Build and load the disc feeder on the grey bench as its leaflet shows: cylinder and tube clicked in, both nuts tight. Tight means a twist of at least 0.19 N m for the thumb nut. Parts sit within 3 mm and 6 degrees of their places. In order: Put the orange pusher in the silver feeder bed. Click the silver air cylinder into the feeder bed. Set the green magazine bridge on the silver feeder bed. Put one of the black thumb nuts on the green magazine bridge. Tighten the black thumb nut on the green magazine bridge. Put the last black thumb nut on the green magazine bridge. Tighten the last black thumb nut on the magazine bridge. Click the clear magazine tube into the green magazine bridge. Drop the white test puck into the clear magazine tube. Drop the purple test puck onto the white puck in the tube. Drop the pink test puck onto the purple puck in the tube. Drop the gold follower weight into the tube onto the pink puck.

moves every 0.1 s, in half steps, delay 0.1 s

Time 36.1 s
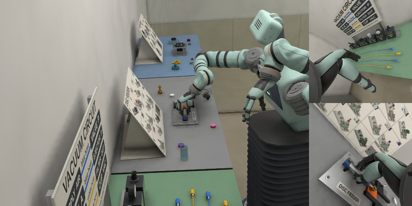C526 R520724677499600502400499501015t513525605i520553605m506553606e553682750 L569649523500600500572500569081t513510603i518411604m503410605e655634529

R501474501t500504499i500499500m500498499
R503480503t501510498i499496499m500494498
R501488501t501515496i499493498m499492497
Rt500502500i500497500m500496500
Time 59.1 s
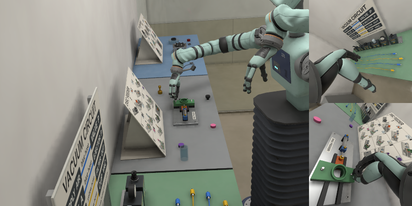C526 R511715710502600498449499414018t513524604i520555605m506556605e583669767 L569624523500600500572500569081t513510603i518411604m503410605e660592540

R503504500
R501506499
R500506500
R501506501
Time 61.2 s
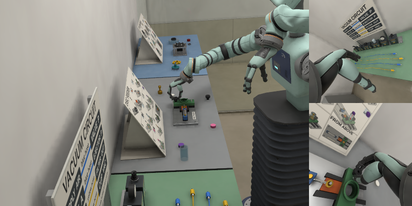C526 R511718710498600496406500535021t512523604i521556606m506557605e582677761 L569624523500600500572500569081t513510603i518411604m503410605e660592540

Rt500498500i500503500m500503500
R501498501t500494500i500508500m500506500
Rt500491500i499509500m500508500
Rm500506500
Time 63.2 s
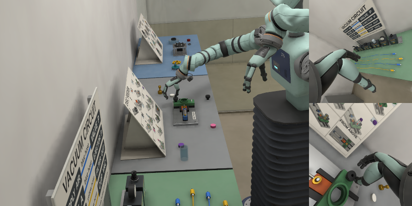C526 R508717711500600500400500502037t507516604i520566606m506566605e583673765 L569623524500600500572500569081t513510603i518411604m503410605e660592540

R498498475500488500500t509492501
R476498484500488500500t502499500
R459498495500488500500t499502500
R455498503500488500500t498504500
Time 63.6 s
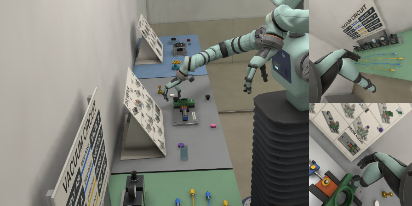C526 R504718707500600500400500493049t516505605i520566606m506566605e580674762 L569624523500600500572500569081t513510603i518411604m503410605e660592540

R461496511500486500500t496510500
R478498518500486500500t492510500
R504500522500486500500t491508499
R528498517499486501500t497502500
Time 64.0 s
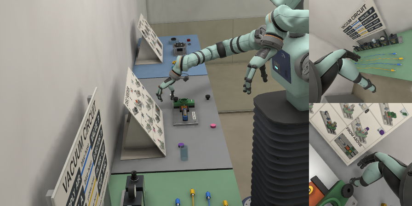C526 R499718709501600500401501483039t512515605i520566606m506566605e579673762 L569624523500600500572500569081t513510603i518411604m503410605e660592540

R546496509499488501500t500499500
R551498500500488500500t502494501
R546498487500486500500t505488502
R530498478500486500500t508488502
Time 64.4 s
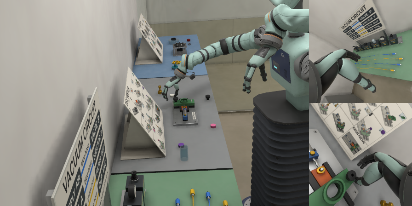C526 R508718710500600500404500473038t507515604i520566606m506566605e585671767 L569623524500600500572500569081t513510603i518411604m503410605e660592540

R504498477500488500500t509493500
R480498477499488499500t502499500
R461498481499488499500t499502500
R457498488500488500500t498504500
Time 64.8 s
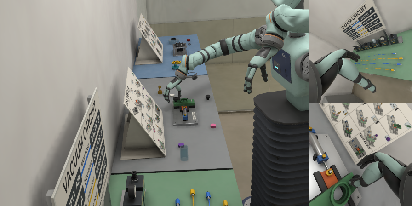C526 R506718705500600500406500465046t515507605i520566606m506566605e583672766 L569624523500600500572500569081t513510603i518411604m503410605e660592540

R460496500501486501500t495510500
R477498511501486501500t492510499
R500498521500486500500t490508499
R523496523499488501500t498501500
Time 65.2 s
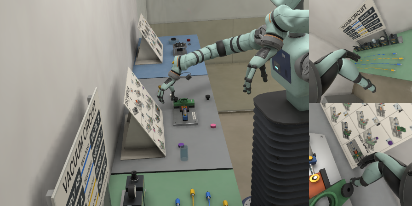C526 R500718706501600500411501455038t512515604i520566606m506566605e579671762 L569624523500600500572500569081t513510603i518411604m503410605e660592540

R541496520499488501500t500498500
R549498511500486500500
R547500501501486499500t505488502
R535498488499488499500t509488502
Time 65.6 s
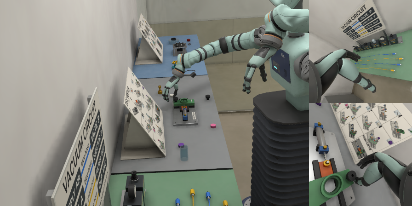C526 R508718709500600500416500446038t507515604i520566606m506566605e584669768 L569623523500600500572500569081t513510603i518411604m503410605e660592540

R513496479499488499500t509493501
R489498474500488500500t502499500
R467500471500488500500t499502500
R460498475500486500500
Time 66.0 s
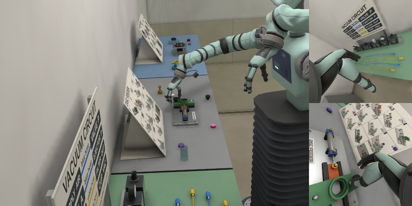C526 R507718704500600500421500438050t517504605i520566606m506566605e581670765 L569624523500600500572500569081t513510603i518411604m503410605e660592540

R465496485500486500500t495510500
R475498502500486500500t492511499
R491498519501486501500t491508499
R513496525499488501500t496503499
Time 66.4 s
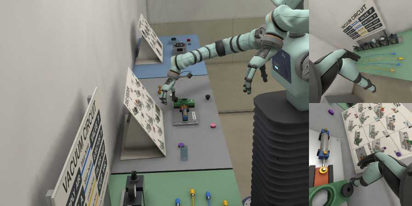C526 R501718703500600501428501430039t513515604i520566606m506566605e577671761 L569624523500600500572500569081t513510603i518411604m503410605e660592540

R524496527499488501500t499499500
R516496525500486500500t500495501
R494498519500486500500t502490502
R486500519500488500500t503489502
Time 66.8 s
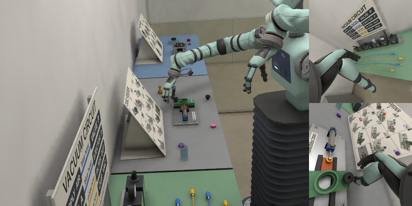C526 R503718707500600500435500424035t511518604i520566606m506566605e580670764 L569624523500600500572500569081t513510603i518411604m503410605e660592540

R501498520500488500500t502496500
R521498519500488500500t501500500
R533498511500488500500
R537496501500488500500
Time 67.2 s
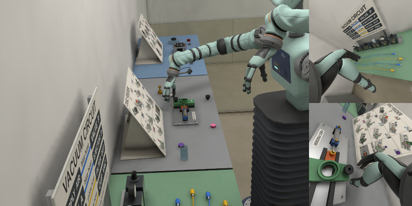C526 R506718711500600500443500418041t513512605i520566606m506566605e582670765 L569624523500600500572500569081t513510603i518411604m503410605e660592540

R535496491500486500500
R525498490500488500500
R511498494
hold
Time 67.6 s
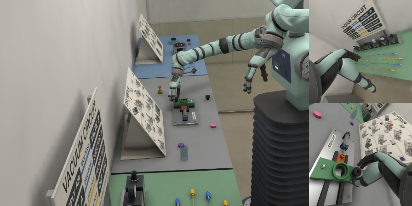C526 R511718710500600500450500414041t513513605i520566606m506566605e584670767 L569624523500600500572500569081t513510603i518411604m503410605e660592540

hold
hold
R502494494
R503492487
R503494479
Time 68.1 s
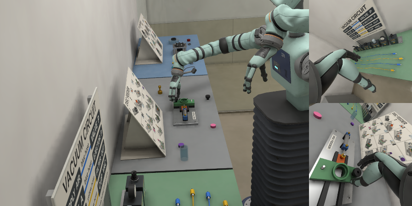C526 R511718709500600500450500414041t513513605i520566606m506566605e583670767 L569624523500600500572500569081t513510603i518411604m503410605e660592540

R500496473
R488498465
R475496459500500500500
R467496468t498509499
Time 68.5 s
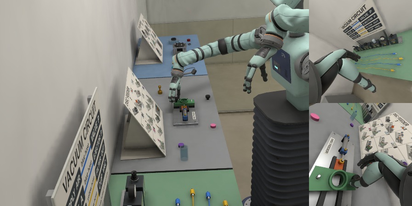C526 R509717703500600500449500414050t516503605i520566606m506566605e579671762 L569623523500600500572500569081t513510603i518411604m503410605e660592540

R468498482t493514499
R479498505t489513499
R496498526t494505500
R516498539t499499500
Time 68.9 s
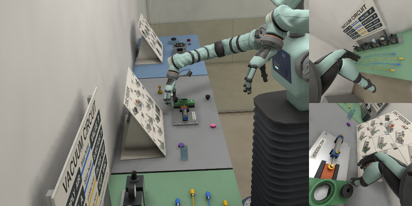C526 R504718700500600500449500414038t512516604i520566606m506566605e576671760 L568624523500600500572500569081t513510603i518411604m503410605e660592540

R531496541
R536498532t502490501
R537500519t506483503
R528502498t510480504
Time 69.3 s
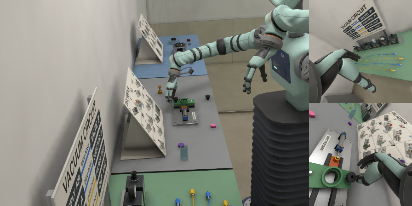C526 R508717707499600500450500414029t504524602i520566606m506566605e582669766 L569624523500600500572500569081t513510603i518411604m503410605e660592540

R513506479t513484503
R489506464t511489501
R472500459t502501500
R468498469t497507500
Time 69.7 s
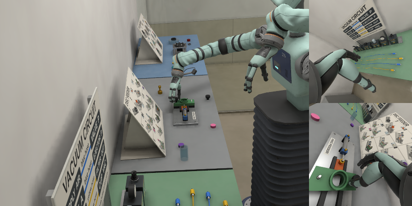C526 R509718702500600500449500414051t518502605i520566606m506566605e578671762 L569623523500600500572500569081t513510603i518411604m503410605e660592540

R471496485t494513500
R482496508t489514500
R496496529t488510499
R515498537500500500500t496502500
